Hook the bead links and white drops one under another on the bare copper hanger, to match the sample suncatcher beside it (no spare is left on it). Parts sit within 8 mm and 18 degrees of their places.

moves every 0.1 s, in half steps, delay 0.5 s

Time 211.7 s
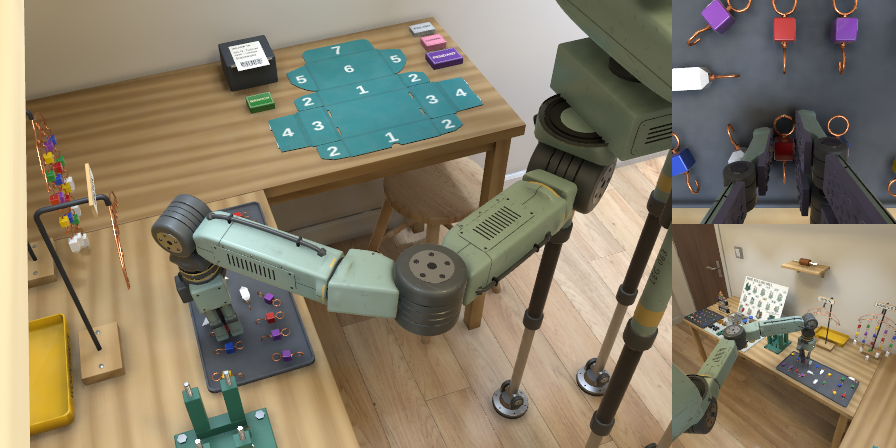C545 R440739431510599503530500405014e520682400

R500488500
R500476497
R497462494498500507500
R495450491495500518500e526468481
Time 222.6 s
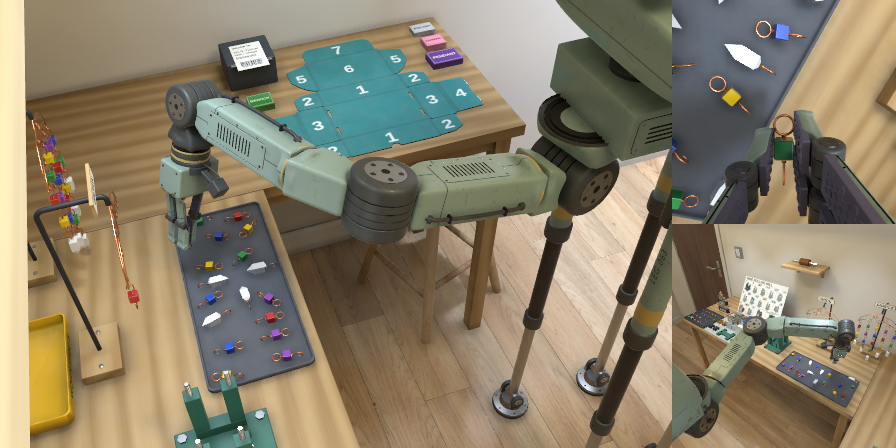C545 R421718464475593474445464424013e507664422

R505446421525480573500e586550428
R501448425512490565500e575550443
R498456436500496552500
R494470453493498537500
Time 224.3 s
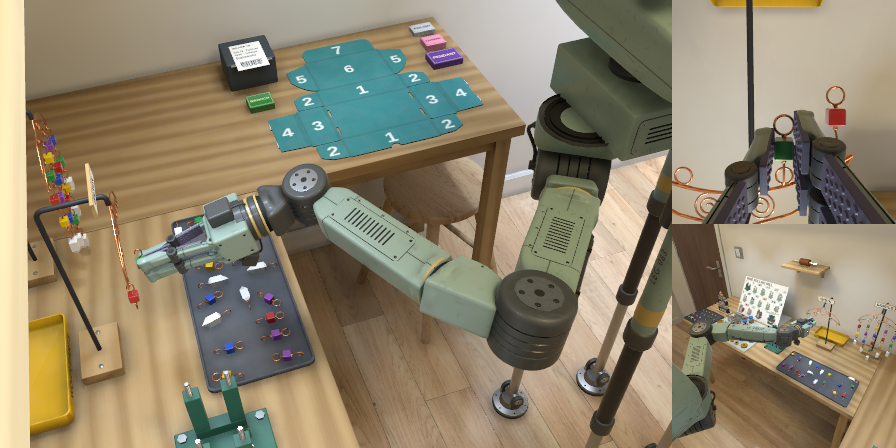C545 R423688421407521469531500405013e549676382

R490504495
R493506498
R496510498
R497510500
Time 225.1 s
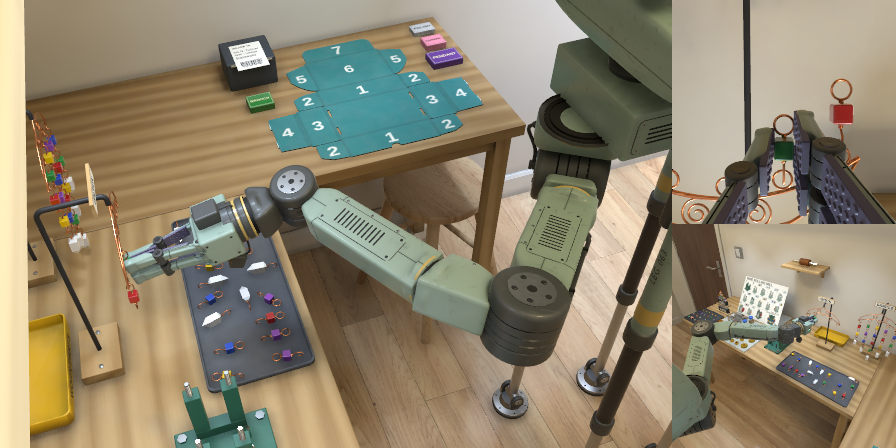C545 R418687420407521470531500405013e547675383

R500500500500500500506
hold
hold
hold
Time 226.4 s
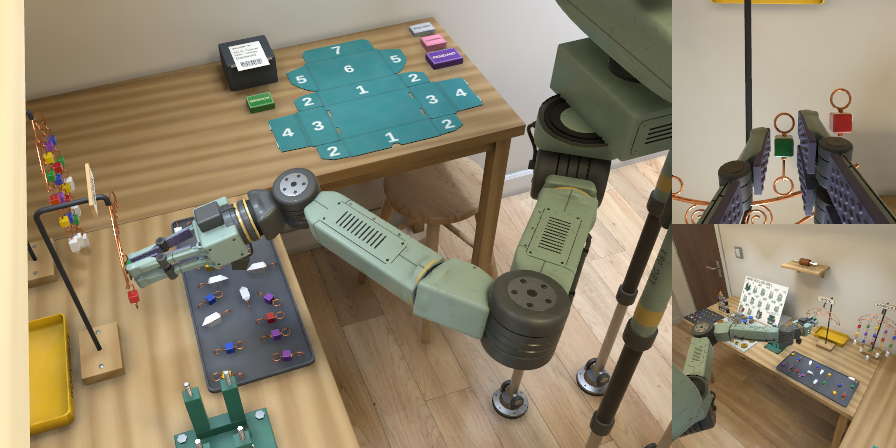C545 R421688420407521470531500405019e548676382

R509562574522500430500
R508568578523500426500
R506568577523500426500
R506570577522504424500e403520583
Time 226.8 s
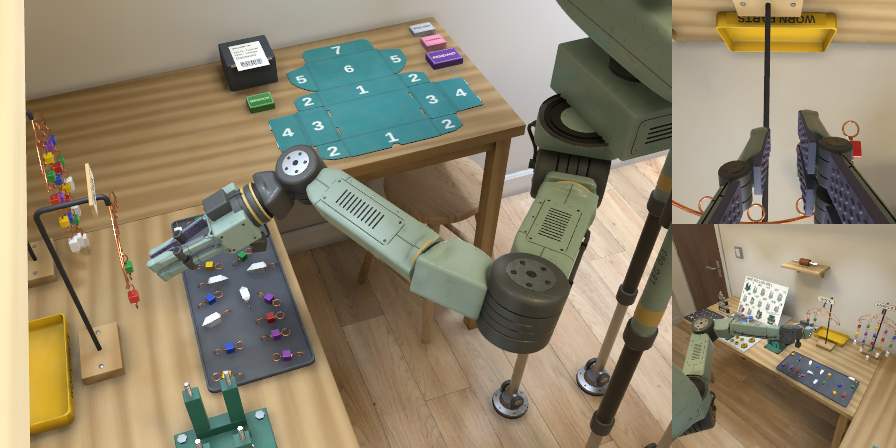C545 R425694428415544472531500405019e546670384

R505570575518512426500e405528595
R505570575515522428500e406538608
R505568569513528435500
R504560554510530449500
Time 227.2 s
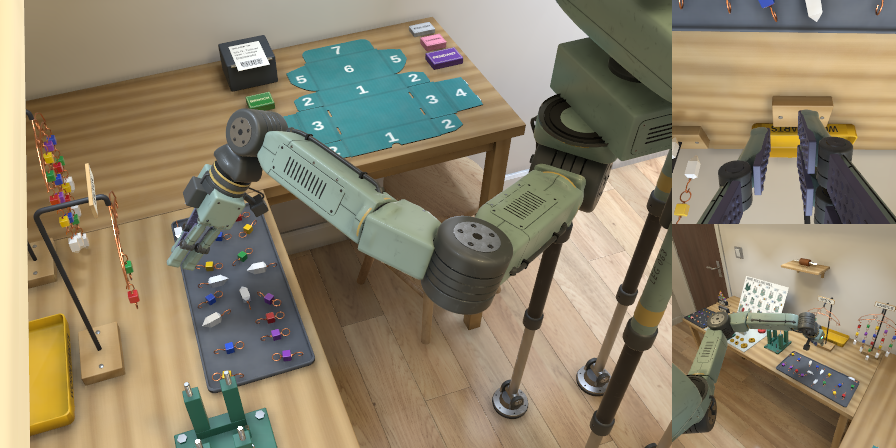C545 R427707444449584483532500405019e530665395

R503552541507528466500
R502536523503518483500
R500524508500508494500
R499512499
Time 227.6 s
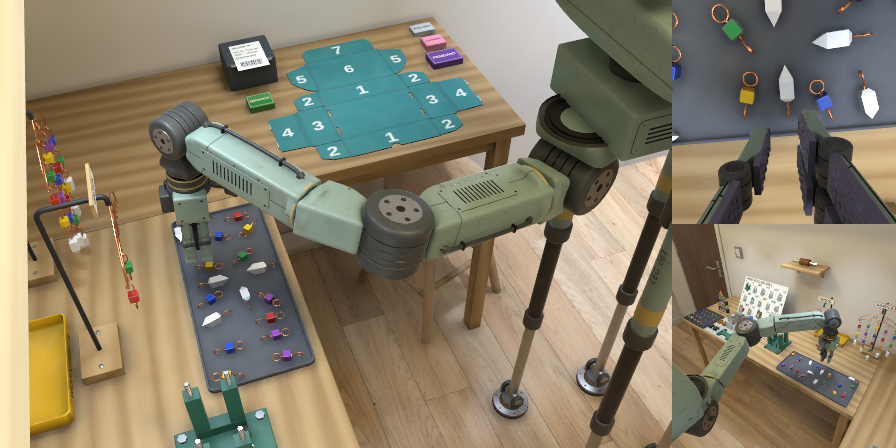C545 R428722460499600498519498402019e509671415

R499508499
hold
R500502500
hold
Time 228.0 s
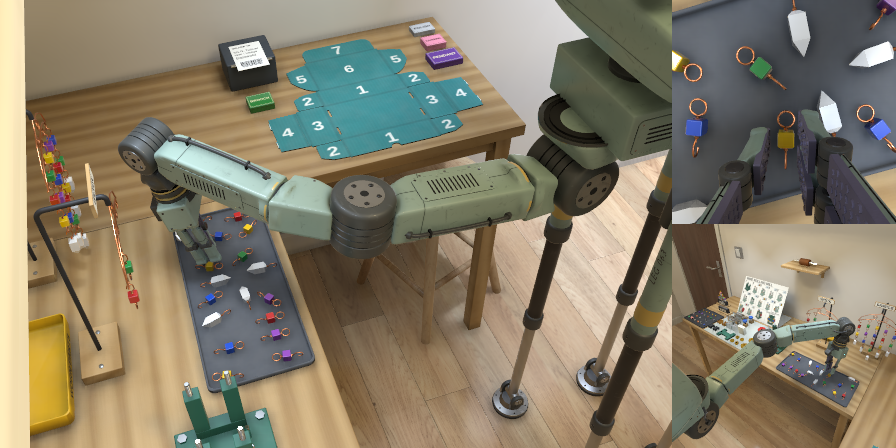C545 R429732468521598501502500400019e499679432

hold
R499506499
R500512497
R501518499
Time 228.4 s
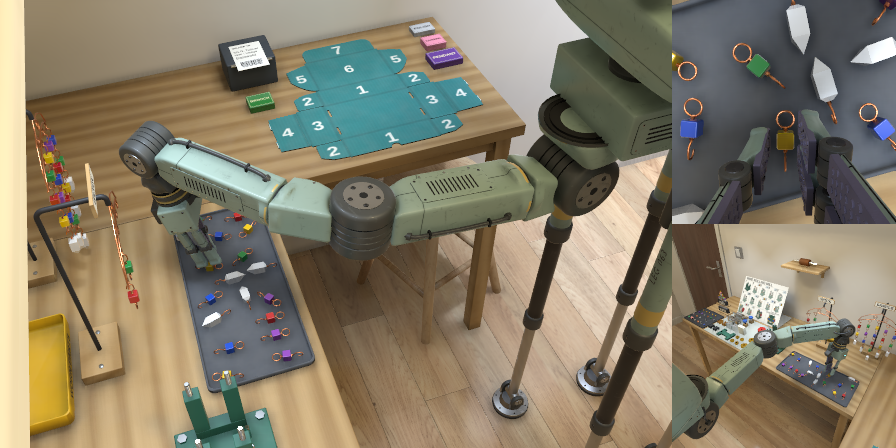C545 R428734468521598500502500400019e499680432

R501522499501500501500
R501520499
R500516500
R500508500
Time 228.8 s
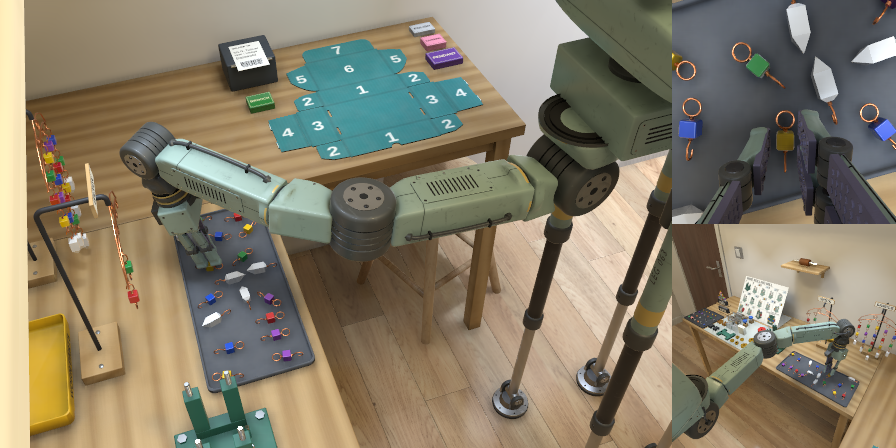C545 R428734468521598500502500400019e499681432

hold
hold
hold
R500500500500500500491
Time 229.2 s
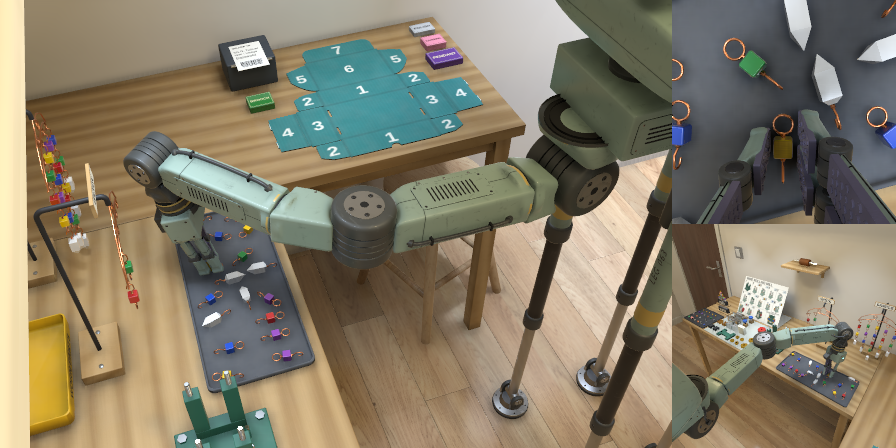C545 R429739467520598501502500400019e499683431

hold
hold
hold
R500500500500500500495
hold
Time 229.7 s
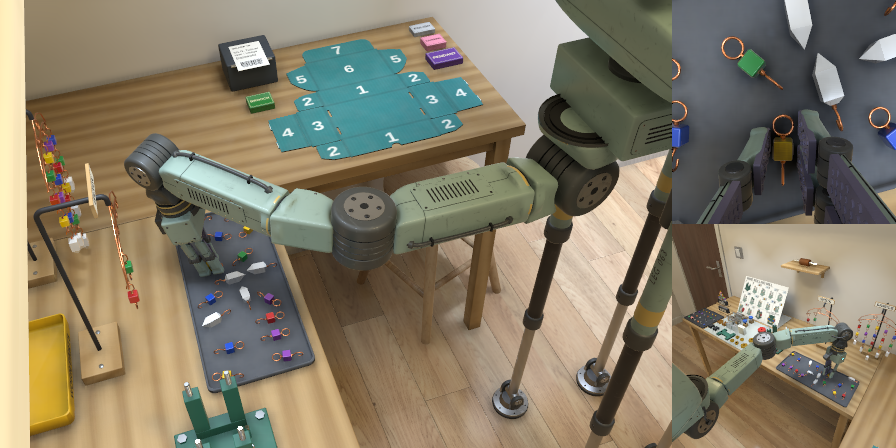C545 R429739467520598501502500400019e499684430

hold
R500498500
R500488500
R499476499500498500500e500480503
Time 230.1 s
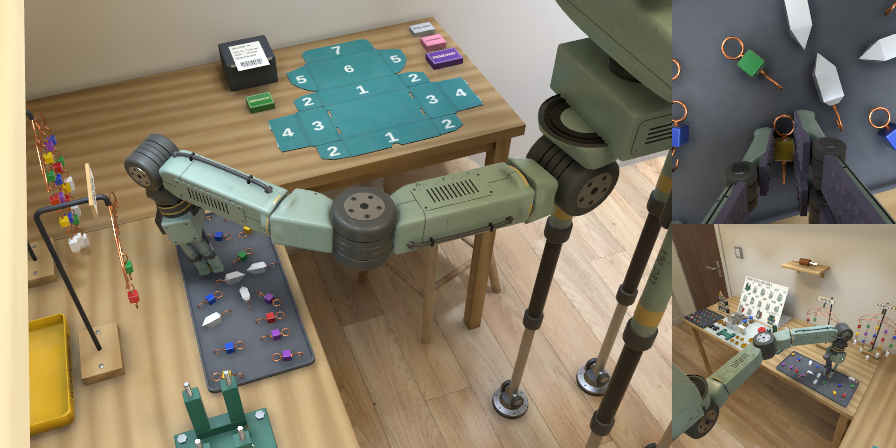C545 R429739467520598501502500400013e499684430

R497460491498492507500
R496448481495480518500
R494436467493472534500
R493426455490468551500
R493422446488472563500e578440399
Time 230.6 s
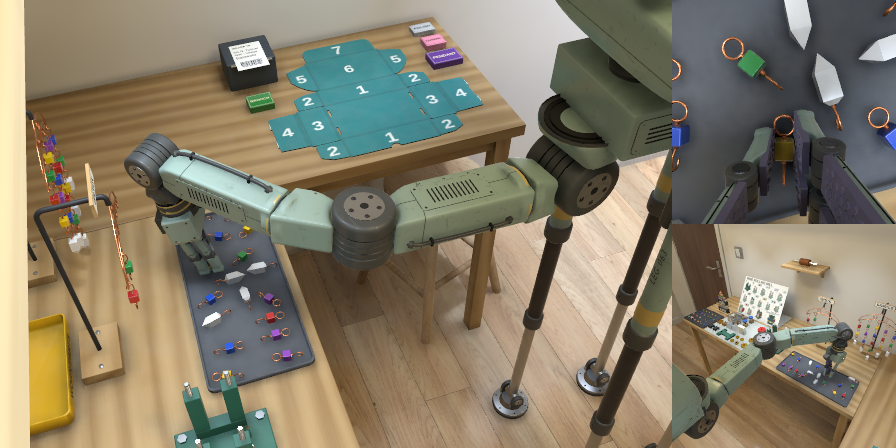C545 R429738467520598501502500400013e499683430

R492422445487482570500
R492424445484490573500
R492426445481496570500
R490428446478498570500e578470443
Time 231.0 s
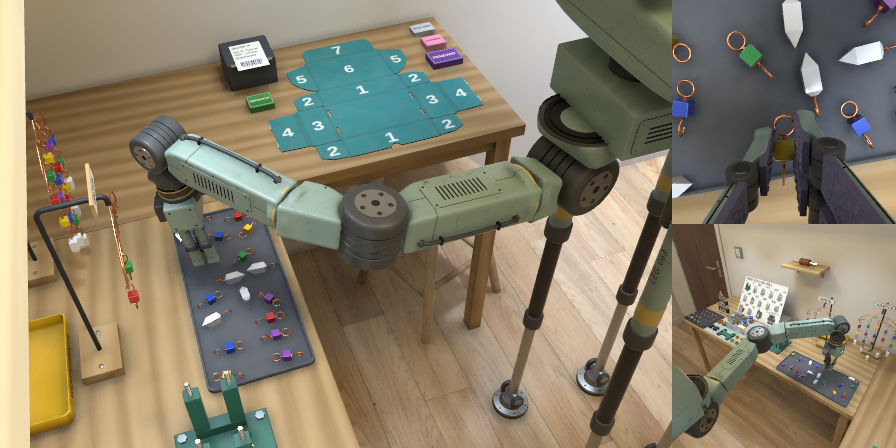C545 R428726462502600498518498402013e507673417

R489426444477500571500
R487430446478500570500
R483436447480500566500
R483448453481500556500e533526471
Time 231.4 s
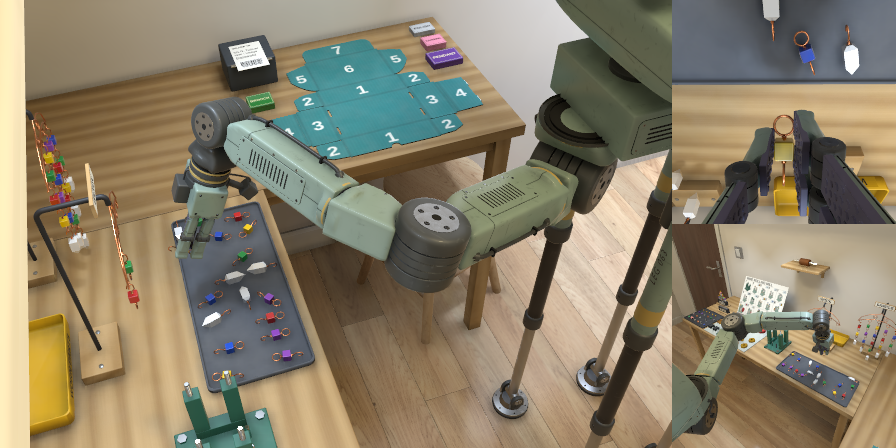C545 R426709450452587484531500405013e525664399

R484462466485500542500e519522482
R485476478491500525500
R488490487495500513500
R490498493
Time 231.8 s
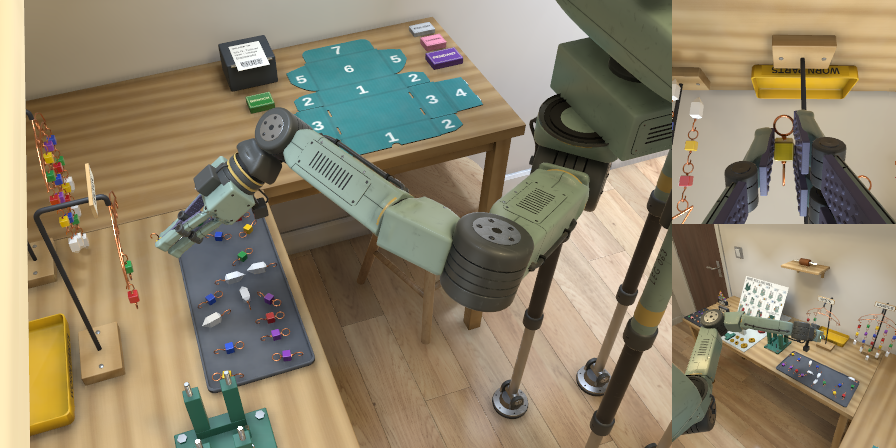C545 R424693438417548473531501405013e539663389

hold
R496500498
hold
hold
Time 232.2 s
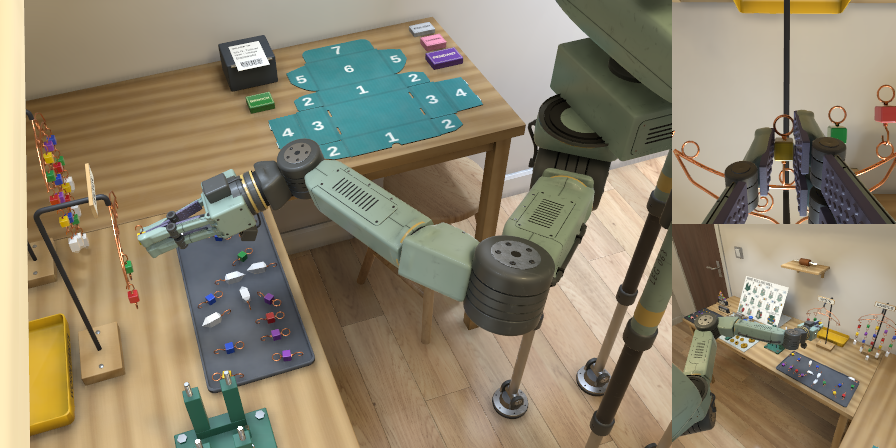C545 R421686432407523470531500405013e542666387

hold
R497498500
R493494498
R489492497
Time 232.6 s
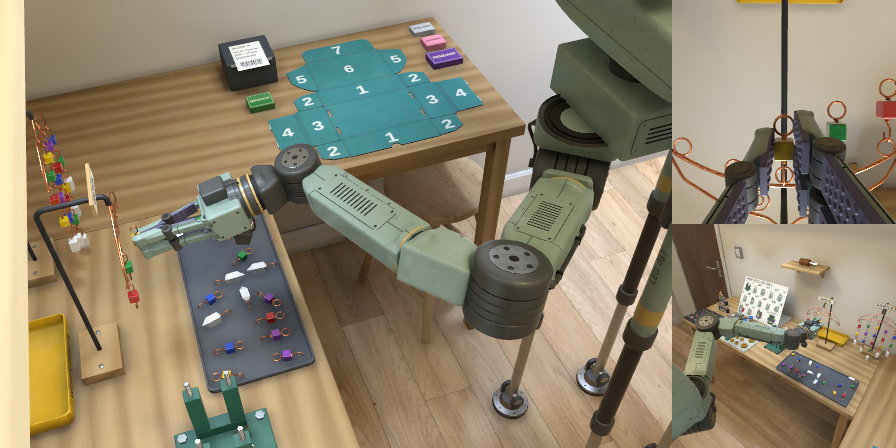C545 R420686431407521470531500405013e541667387

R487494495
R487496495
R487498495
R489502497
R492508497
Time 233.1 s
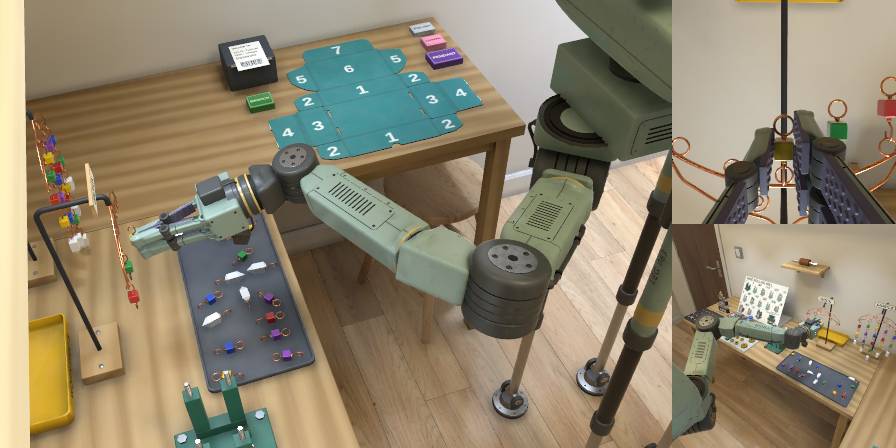C545 R419686431407521470531500405013e541667387

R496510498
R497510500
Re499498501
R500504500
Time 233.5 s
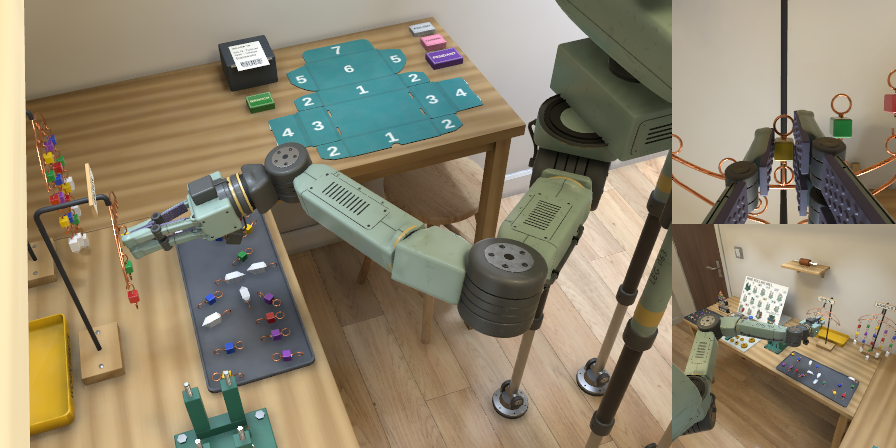C545 R416685430407521470531500405013e539668388

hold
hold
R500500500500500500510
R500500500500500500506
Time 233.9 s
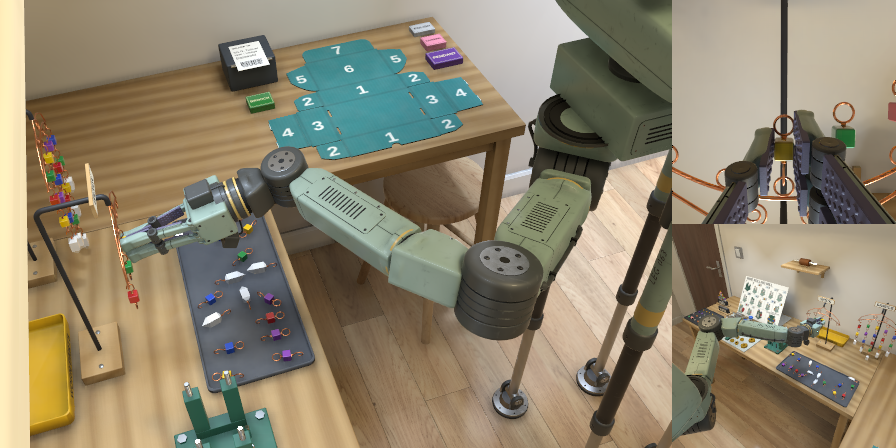C545 R415687430407521470531500405013e539669388

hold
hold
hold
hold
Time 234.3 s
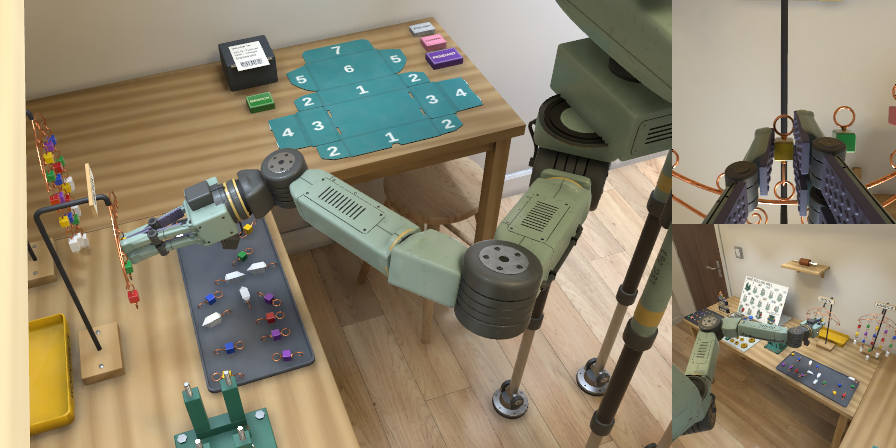C545 R415687430407521470531500405013e539669388

R503500500
R511500503
R520500506
R524502508502500496500
R528508509505500490500e511486498
R536520512508500479500e514472500
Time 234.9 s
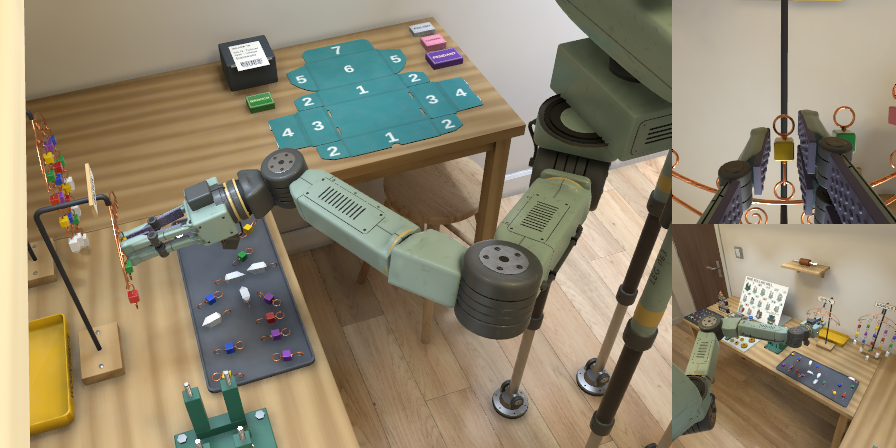C545 R415687430407521470531500405019e539669388

R546530517511500465500e515460505
R550542518514498451500
R553550521517500442500
R552554523519500441500
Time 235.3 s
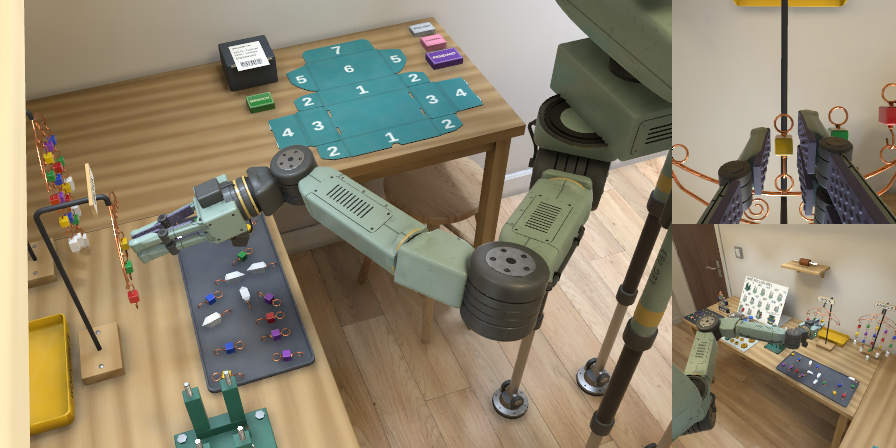C545 R419687431407523470531500405019e541668387

R552558520520500437500e484490512
R550560521520500437500e474496516
R549558520517502437500e467506517
R547560521510514435500e455514523
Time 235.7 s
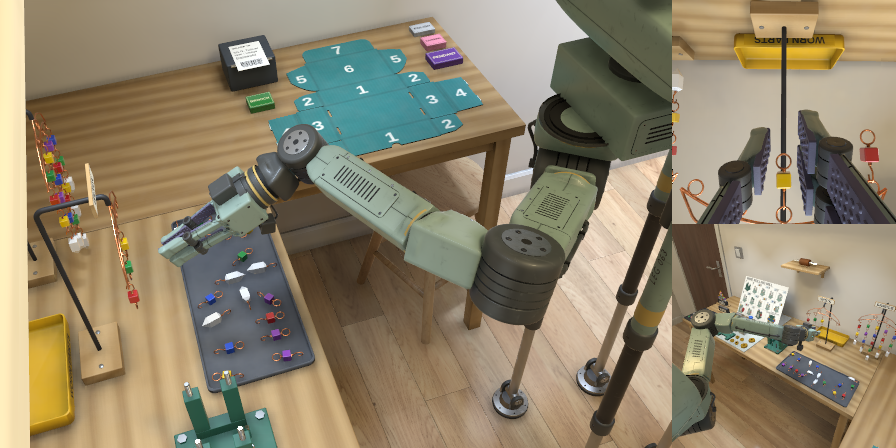C545 R429694435418550473532500405019e544661388

R546560520503528434500
R546562520496548432500
R547562521495566433500
R542558521499576443500e448532532
